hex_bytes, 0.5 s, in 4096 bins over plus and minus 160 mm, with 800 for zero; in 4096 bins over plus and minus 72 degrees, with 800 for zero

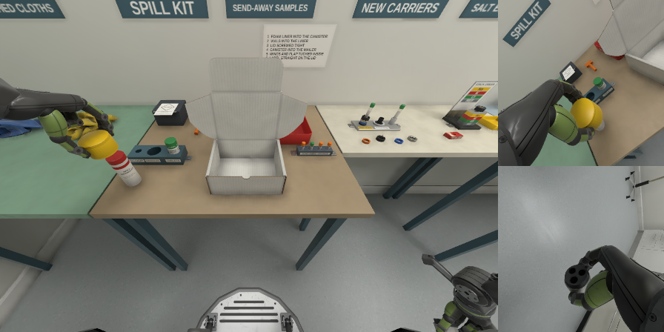R 588 700 2, -29 83 -47, 94 33 1, 43, tips 15 17 124, 23 75 125, 6 75 125, -10 43 56, -22 42 51. L -335 229 297, 2 99 10, -16 11 -98, 50, tips 16 -14 124, 23 -80 125, 6 -78 125, -10 -43 56, -22 -42 51. Base. Head 0 46. Camera 1259, 0 72 70, 100 0 0

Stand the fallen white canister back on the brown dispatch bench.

8588A520F8038BE6CDB36800800800800800800800800800800800800800800800800800800800800800A307F3801801800800800800800800800800800800800800800800800800800
